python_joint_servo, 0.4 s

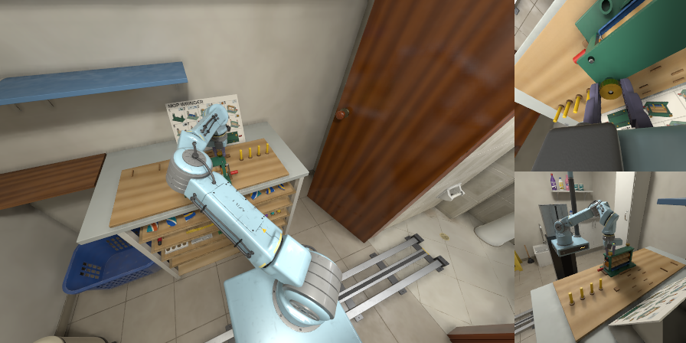R joints -40 65 -74 73 30 100 144, 671 88 1013, 0 0 -100, 39 92 -1, 27. Torso joints 555. Base. Camera 16 156 1544, 65 -25 -72, -35 -94 0
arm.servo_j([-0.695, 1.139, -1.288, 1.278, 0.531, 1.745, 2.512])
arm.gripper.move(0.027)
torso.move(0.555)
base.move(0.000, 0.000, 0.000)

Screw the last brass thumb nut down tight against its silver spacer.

arm.servo_j([-0.666, 1.101, -1.209, 1.259, 0.488, 1.688, 2.219])
arm.gripper.move(0.042)
